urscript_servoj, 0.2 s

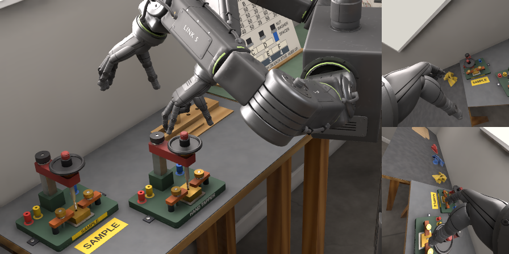R joints 116 3 -101 114 72 -69 91, 385 138 282, 0 0 -100, 89 46 0, 81, tips 12 -10 103, 20 88 105, 6 89 106, -8 33 55, -18 33 50. L joints 165 67 -130 113 101 -81 40, 441 311 472, 0 0 -100, -100 0 0, 81, tips 13 10 103, 18 -89 104, 3 -90 105, -11 -90 102, -24 -88 86. Torso joints 799. Base. Camera 3 1350 1010, 26 -83 -50, -96 -26 -7
servoj([2.0256, 0.0508, -1.7553, 1.9893, 1.2521, -1.1976, 1.5965]) # right
rq_move(0) # right
set_thumb([0.012, -0.010, 0.103]) # right
set_index([0.020, 0.088, 0.105]) # right
set_middle([0.006, 0.089, 0.106]) # right
set_ring([-0.008, 0.033, 0.055]) # right
set_little([-0.018, 0.033, 0.050]) # right
servoj([2.8752, 1.1746, -2.2656, 1.9740, 1.7615, -1.4088, 0.7003]) # left
rq_move(0) # left
set_thumb([0.013, 0.010, 0.103]) # left
set_index([0.018, -0.089, 0.104]) # left
set_middle([0.003, -0.090, 0.105]) # left
set_ring([-0.011, -0.090, 0.102]) # left
set_little([-0.024, -0.088, 0.086]) # left
set_torso([0.799])
set_base([0.000, 0.000, 0.0000])

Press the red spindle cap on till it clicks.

servoj([2.0264, 0.0464, -1.7512, 1.9854, 1.2546, -1.1985, 1.5968]) # right
set_thumb([0.012, -0.010, 0.104]) # right
set_index([0.020, 0.089, 0.105]) # right
set_ring([-0.009, 0.033, 0.055]) # right
set_little([-0.018, 0.032, 0.049]) # right
servoj([2.8754, 1.1765, -2.2661, 1.9735, 1.7610, -1.4090, 0.6986]) # left
set_base([0.000, 0.000, -0.0001])
